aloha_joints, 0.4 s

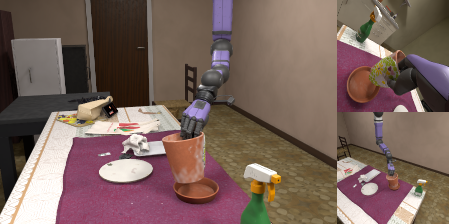R joints -28 -14 96 19 -34 -9, 393 127 174, 22 -10 -97, 94 29 18, 4, tips 16 41 121, 21 62 122, 1 57 122, -13 58 119, -27 60 108. Torso joints 524. Base. Camera 1233 679 536, -76 -60 -25, -62 79 -1
[-0.487, -0.239, 1.667, 0.326, -0.592, -0.156, 0.04, 0.016, 0.041, 0.121, 0.021, 0.062, 0.122, 0.001, 0.057, 0.122, -0.013, 0.058, 0.119, -0.027, 0.060, 0.108, 0.524, 0.000, 0.000, 0.000]

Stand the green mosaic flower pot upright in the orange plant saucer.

[-0.828, -0.235, 1.535, 0.699, -0.396, -0.171, 0.00, 0.013, 0.074, 0.100, 0.021, 0.047, 0.117, 0.005, 0.042, 0.114, -0.012, 0.055, 0.118, -0.027, 0.060, 0.108, 0.525, 0.000, 0.000, 0.000]
